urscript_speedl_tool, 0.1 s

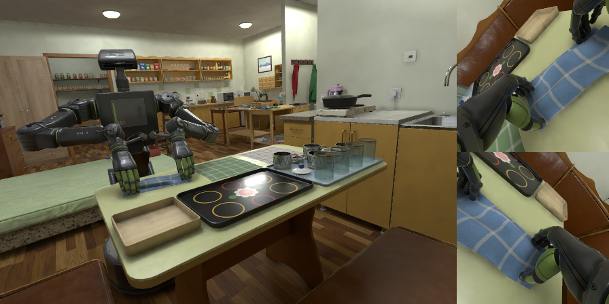R -385 314 854, 0 100 0, 57 0 -82, 74, tips 16 2 124, 21 90 125, 4 92 125, -12 91 122, -27 91 109. L -222 313 963, 1 100 -1, -37 1 93, 68, tips 15 -6 124, 21 -89 125, 4 -89 125, -13 -89 122, -27 -89 109. Base. Camera 328, -2 23 97, 100 7 0

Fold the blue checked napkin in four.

speedl(in_tool([-0.001, -0.018, 0.001, 0.00, 0.00, 0.00]), a=5) # right
rq_move(26) # right
set_thumb([0.000, 0.000, 0.000]) # right
set_index([0.000, 0.000, 0.000]) # right
set_middle([0.010, 0.010, 0.009]) # right
set_ring([0.000, 0.000, 0.000]) # right
set_little([0.000, 0.000, 0.000]) # right
speedl(in_tool([0.000, -0.005, -0.001, 0.00, 0.00, 0.00]), a=5) # left
rq_move(51) # left
set_thumb([0.000, 0.000, 0.000]) # left
set_index([0.000, 0.000, 0.000]) # left
set_middle([0.000, 0.000, 0.000]) # left
set_ring([0.000, 0.000, 0.000]) # left
set_little([0.000, 0.000, 0.000]) # left
set_base([0.000, 0.000, 0.00])
